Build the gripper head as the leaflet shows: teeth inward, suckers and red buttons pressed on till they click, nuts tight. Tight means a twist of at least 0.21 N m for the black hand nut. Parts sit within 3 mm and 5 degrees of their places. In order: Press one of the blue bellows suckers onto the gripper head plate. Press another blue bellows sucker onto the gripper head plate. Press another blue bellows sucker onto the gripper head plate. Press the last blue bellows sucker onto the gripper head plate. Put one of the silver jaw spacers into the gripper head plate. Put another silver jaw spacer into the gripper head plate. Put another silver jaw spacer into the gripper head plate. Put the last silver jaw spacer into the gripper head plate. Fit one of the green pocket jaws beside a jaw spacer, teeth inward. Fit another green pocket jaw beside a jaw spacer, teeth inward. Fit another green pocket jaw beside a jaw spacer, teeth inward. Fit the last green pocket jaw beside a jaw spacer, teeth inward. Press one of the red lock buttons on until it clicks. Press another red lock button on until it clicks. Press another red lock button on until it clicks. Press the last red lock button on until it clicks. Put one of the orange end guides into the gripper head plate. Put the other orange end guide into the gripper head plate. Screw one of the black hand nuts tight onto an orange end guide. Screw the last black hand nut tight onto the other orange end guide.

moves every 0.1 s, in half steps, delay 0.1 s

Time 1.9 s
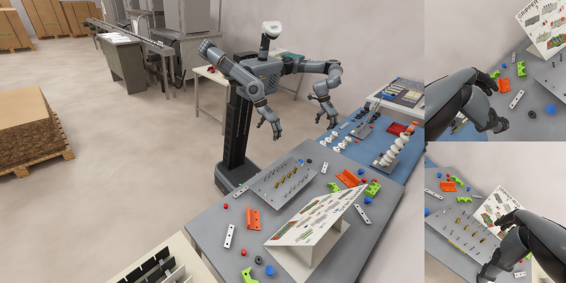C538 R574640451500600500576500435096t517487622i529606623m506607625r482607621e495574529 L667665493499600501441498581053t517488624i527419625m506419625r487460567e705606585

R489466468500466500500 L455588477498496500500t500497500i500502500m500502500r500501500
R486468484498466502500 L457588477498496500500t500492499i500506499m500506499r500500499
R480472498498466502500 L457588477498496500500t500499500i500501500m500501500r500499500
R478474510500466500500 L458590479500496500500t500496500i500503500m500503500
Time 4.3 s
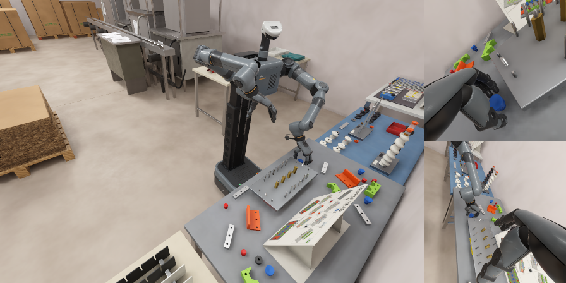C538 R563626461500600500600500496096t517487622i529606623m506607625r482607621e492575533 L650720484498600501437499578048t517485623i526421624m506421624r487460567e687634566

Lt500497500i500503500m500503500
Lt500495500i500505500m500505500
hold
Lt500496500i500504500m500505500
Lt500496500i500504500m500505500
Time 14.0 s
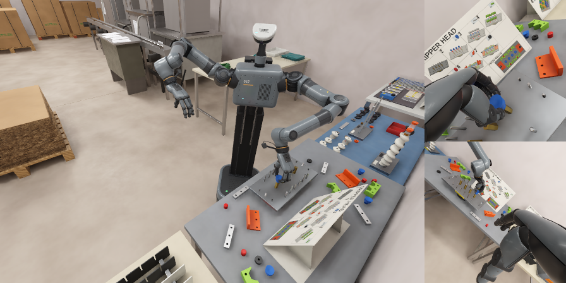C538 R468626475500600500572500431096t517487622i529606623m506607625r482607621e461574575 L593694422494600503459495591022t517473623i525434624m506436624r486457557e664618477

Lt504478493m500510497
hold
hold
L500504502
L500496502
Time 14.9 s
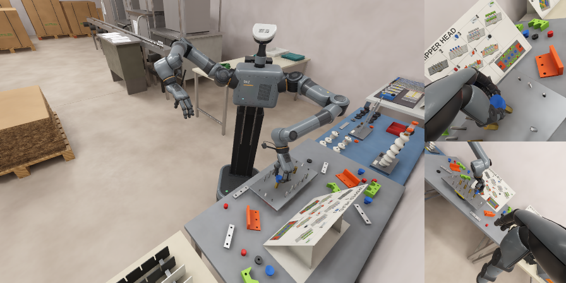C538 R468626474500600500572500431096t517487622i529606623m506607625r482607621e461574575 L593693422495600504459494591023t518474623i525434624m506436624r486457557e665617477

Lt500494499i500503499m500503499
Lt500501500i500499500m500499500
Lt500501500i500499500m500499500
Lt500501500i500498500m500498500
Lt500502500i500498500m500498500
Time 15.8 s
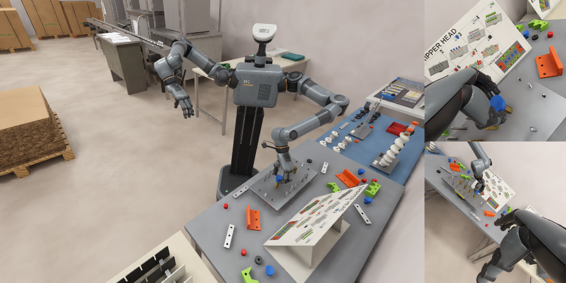C538 R468626474500600500572500431096t517487622i529606623m506607625r482607621e461574575 L593693422494600504459494591045t518484623i526422625m506422624r487459561e665617477

Li500499500r500501505
hold
L500494500r500500502
L500468500
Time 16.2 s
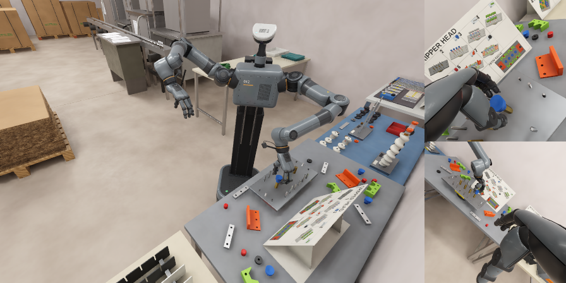C538 R468626474500600500572500431096t517487622i529606623m506607625r482607621e461574575 L593692422495600504459494591048t517486624i526421625m506421625r487460566e665617477

L500436500
L500422500
L500420502
L500420502
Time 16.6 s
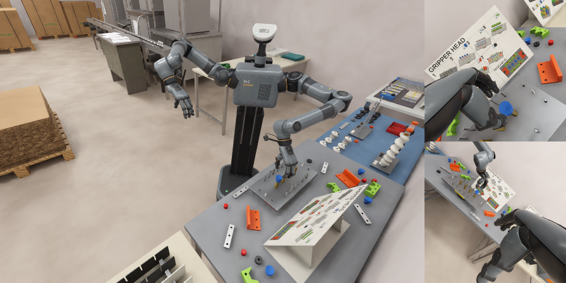C538 R468626474500600500572500431096t517487622i529606623m506607625r482607621e461574575 L593678422494600504459494591048t517486624i526421625m506421625r487460567e667610478

L500420500
L500420498
L500422498
L500420500
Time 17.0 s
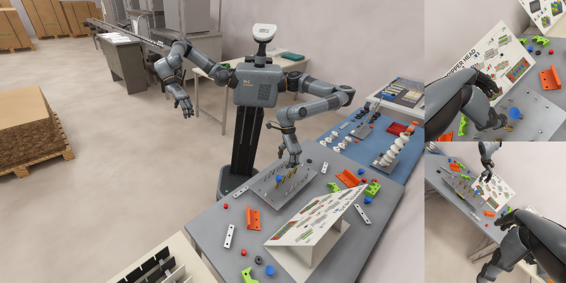C538 R468626474500600500572500431096t517487622i529606623m506607625r482607621e461574575 L593658422494600504459494591048t517486624i526421625m506421625r487460567e668603479

L500420502
L500420500
L500422500500500498500
L500420498
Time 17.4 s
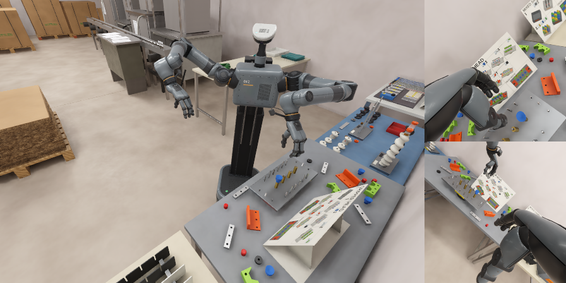C538 R468626474500600500572500431096t517487622i529606623m506607625r482607621e461574575 L593643422495600504459494591048t517486624i526421625m506421625r487460567e667597480

L500426500
L500454500
hold
hold
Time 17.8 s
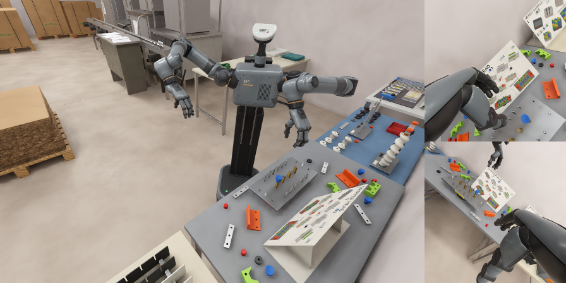C538 R468626474500600500572500431096t517487622i529606623m506607625r482607621e461574575 L593633422495600504459494591048t517486624i526421625m506421625r487460567e666593480

hold
hold
hold
L498500502500500502500
L494504504502500504500
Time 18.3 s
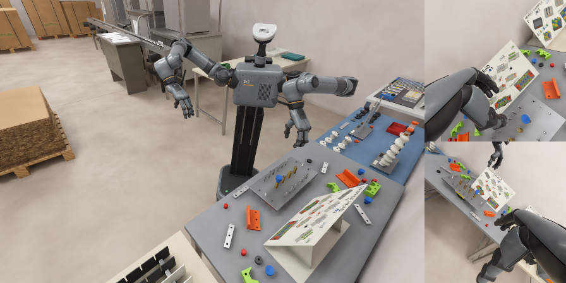C538 R468626474500600500572500431096t517487622i529606623m506607625r482607621e461574575 L593633422495600504459494591048t517486624i526421625m506421625r487460567e666593480

L490510506504502508500
L482514510506504514500
L476516513508506520500
L472518517509506524500
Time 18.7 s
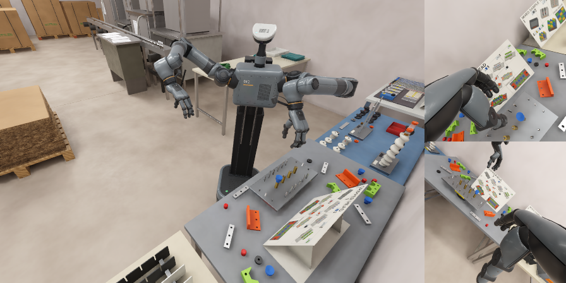C538 R468626474500600500572500431096t517487622i529606623m506607625r482607621e461574575 L590635424487599507462488592048t517486624i526421625m506421625r487460567e668596480

L466518521511504530500
L459516525513504536500
L455514529515504540500
L453508531515502544500
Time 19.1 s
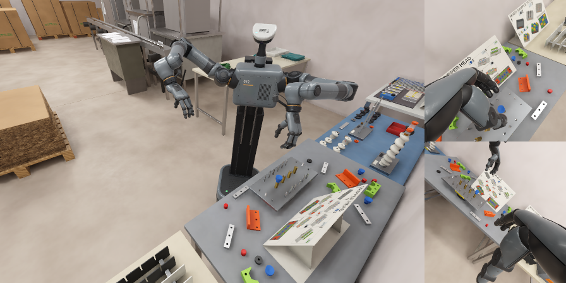C538 R468626474500600500572500431096t517487622i529606623m506607625r482607621e461574575 L579639430461590518471470591048t517486624i526421625m506421625r487460567e671602482

L453500533519500550500
L453490535521498556500
L455478533523494561500
L459464529527490565500
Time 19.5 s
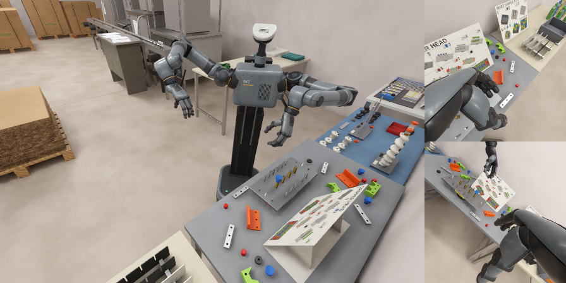C538 R468626474500600500572500431096t517487622i529606623m506607625r482607621e461574575 L569637436433570527484451586048t517486624i526421625m506421625r487460567e676610485

L470452521530484569500
L482440512532480571500e533542535
L496430500534476575500e533538539
L514424486536470577500e533538543
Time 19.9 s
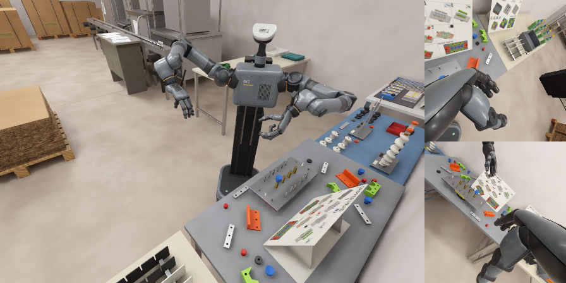C538 R468626474500600500572500431096t517487622i529606623m506607625r482607621e461574575 L562624440406522526504431572048t517486624i526421625m506421625r487460567e683619492

L537422469540462577500e535540549
L559426453542458577500e535536553
L583436440544454577500e533534557
L608450428546448575500e533530561
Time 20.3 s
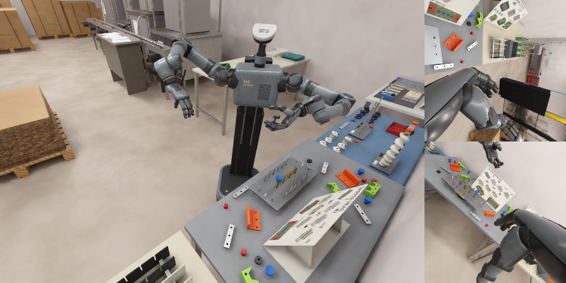C538 R468626474500600500572500431096t517487622i529606623m506607625r482607621e461574575 L574605429410458490531421552048t517486624i526421625m506421625r487460567e690626503

L630470423550442573500e531526563
L648494423550438571500
L664514430549436565500e527514565
L671530444545436557500e525506565
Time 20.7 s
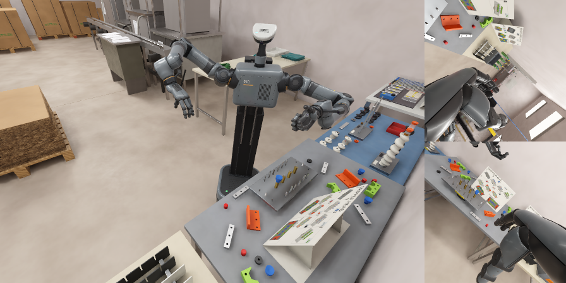C538 R468626474500600500572500431096t517487622i529606623m506607625r482607621e461574575 L606601412455435439550425543048t517486624i526421625m506421625r487460567e696629516

L667542464541440541500e523506567
L648532485533448525500e519500560
L618524503528462507500e515494554
L586510514520476492500e511492546
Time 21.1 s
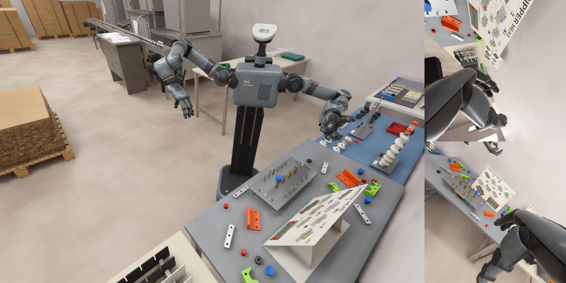C538 R468626474500600500572500431096t517487622i529606623m506607625r482607621e461574575 L639608407493449414549423542048t517486624i526421625m506421625r487460567e701628530

L561500523516486482500e509492542
L545496527516494480500e509490540
L539496529518500484500e507492540
L547502531524496499500e505488538
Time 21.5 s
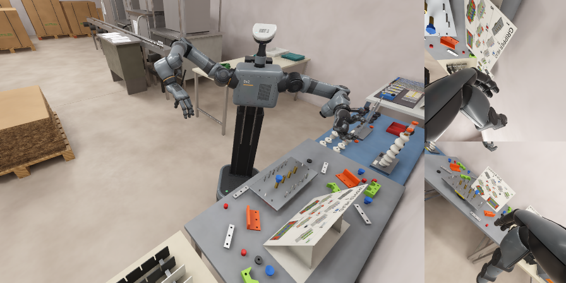C538 R468626474500600500572500431096t517487622i529606623m506607625r482607621e461574575 L650609412492461408537413533048t517486624i526421625m506421625r487460567e702626539

L571514534533484525500
L601528536547464557500e503496544
L613536539550446579500e501498536
L605538538546440585500e499504526
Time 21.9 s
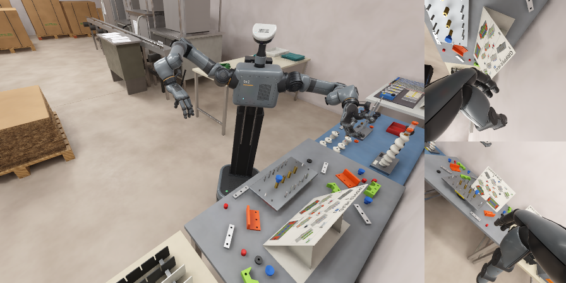C538 R468626474500600500572500431096t517487622i529606623m506607625r482607621e461574575 L667614418516488402556419519048t517486624i526421625m506421625r487460567e703625548

L591536540538438583500e498508518
L579532542534440577500e498508516
L567528546530440571500e500504518
L557524547527442567500e500500518
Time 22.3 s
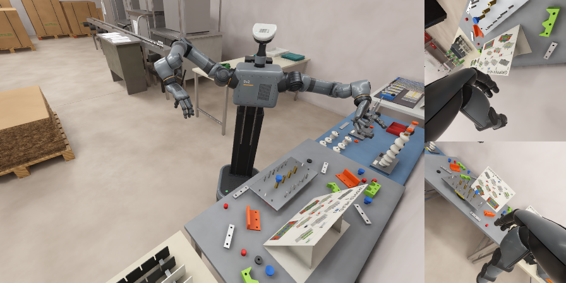C538 R468626474500600500572500431096t517487622i529606623m506607625r482607621e461574575 L689624430553539424584459537048t517486624i526421625m506421625r487460567e703627552

L549522547523444565500e498504516
L543518547521446560500e498504516
L535516547521448556500e498504514
L529514547521450552500e498506512
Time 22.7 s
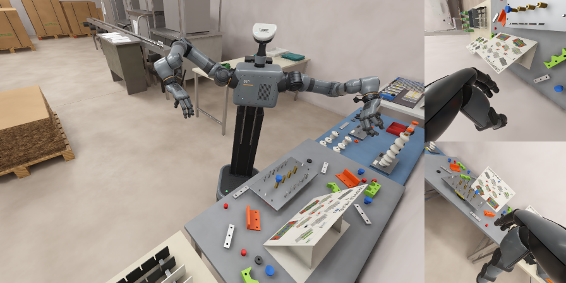C538 R468626474500600500572500431096t517487622i529606623m506607625r482607621e461574575 L698629441551573455574488566048t517486624i526421625m506421625r487460567e702628556

L525510545517452548500e498504512
L521508540515454544500e498502514
L517504538515458542500e498502512
L515502534515462538500e498502510
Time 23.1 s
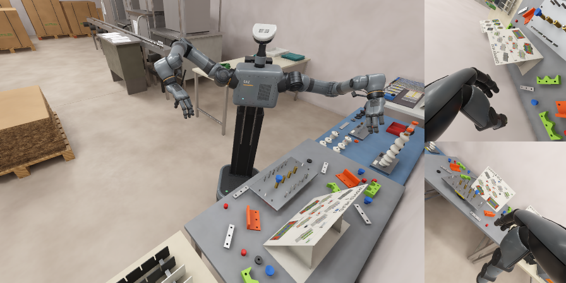C538 R468626474500600500572500431096t517487622i529606623m506607625r482607621e461574575 L702631450536590477553500585048t517486624i526421625m506421625r487460567e701629559

L513502532513464534500e498502510
L509500528511468530500e500498510
L507500524509472526500
L508498522510476522500
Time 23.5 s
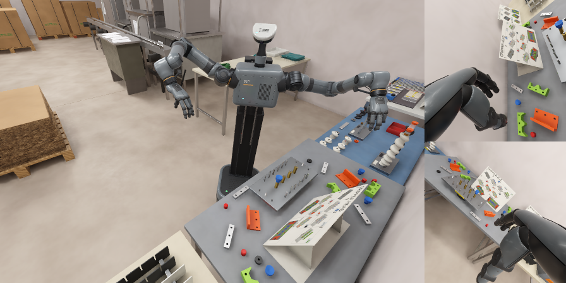C538 R468627474500600500572500431096t517487622i529606623m506607625r482607621e461575575 L703632457516598492529502596048t517486624i526421625m506421625r487460567e701629561

L506498520508478518500
L506500516506482514500
L504500512506486512500
L502498506504492510500
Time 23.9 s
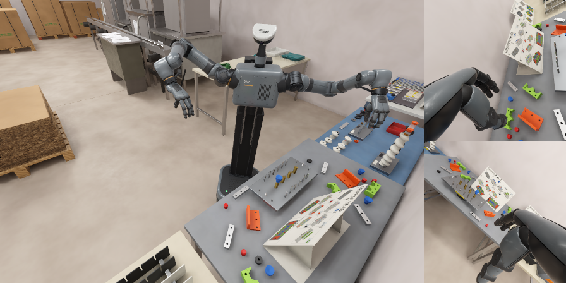C538 R468626474500600500572500431096t517487622i529606623m506607625r482607621e461575575 L704632462503600499513500599048t517486624i526421625m506421625r487460567e701630562

L500498504502496506500
hold
hold
L516516500
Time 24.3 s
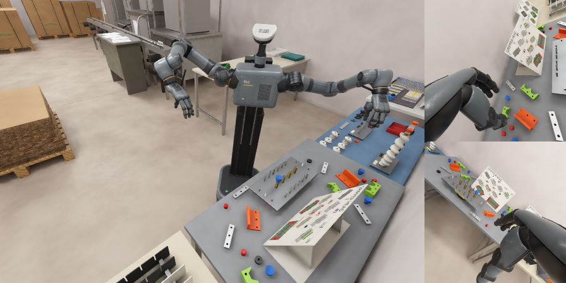C538 R468626474500600500572500431096t517487622i529606623m506607625r482607621e461575575 L704632462500600500511500599048t517486624i526421625m506421625r487460567e701630562

L532534499
L544558499
L550576499e492514518
L552590501
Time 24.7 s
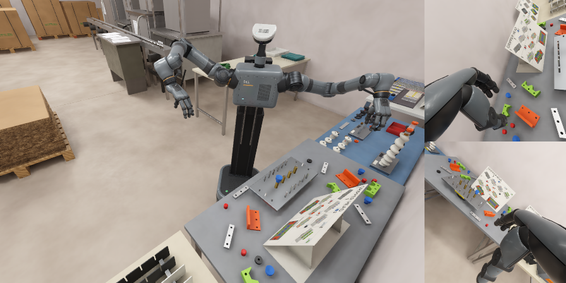C538 R468626474500600500572500431096t517487622i529606623m506607625r482607621e461575575 L711641462500600501511499599048t517486624i526421625m506421625r487460567e699633564

L552594501
L550596499
L548598499
L546598499
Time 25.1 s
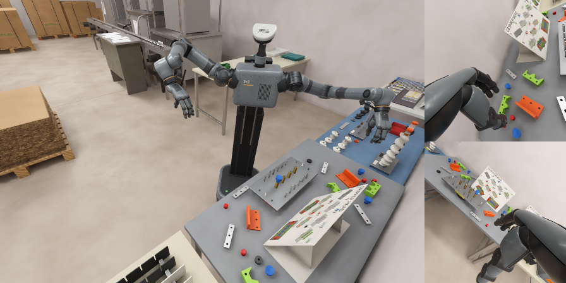C538 R468626474500600500572500431096t517487622i529606623m506607625r482607621e461574575 L722661463500600501511499599048t517486624i526421625m506421625r487460567e697638566

L546598499
L542600499
L540602501e494520488
L536600501
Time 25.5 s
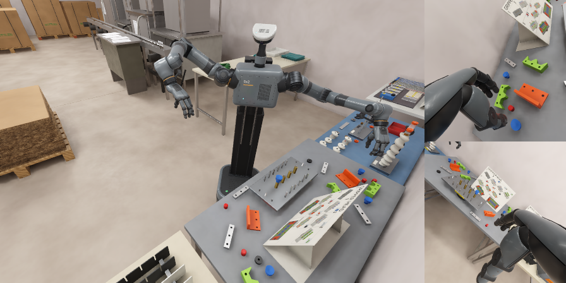C538 R468626474500600500572500431096t517487622i529606623m506607625r482607621e461574575 L733686463500600501511499599048t517486624i526421625m506421625r487460567e696643563

L532596499
L522586498
L514572500
L508556500
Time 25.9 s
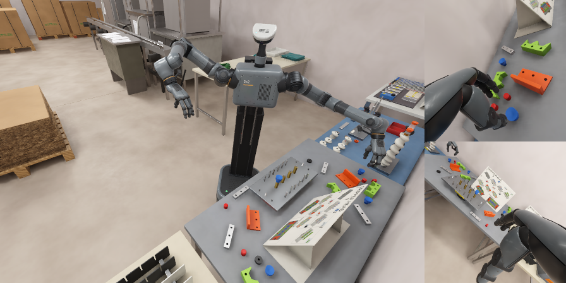C538 R468626474500600500572500431096t517487622i529606623m506607625r482607621e461574575 L738703463500600501511499599048t517486624i526421625m506421625r487460567e694649559

L504542500
L500524500
hold
hold
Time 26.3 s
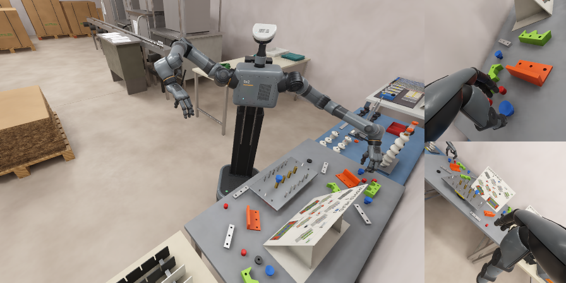C538 R468626474500600500572500431096t517487622i529606623m506607625r482607621e461574575 L739711463500600501511499599048t517486624i526421625m506421625r487460567e693651557

hold
hold
L498512506500498500500
L496526510
L496534508
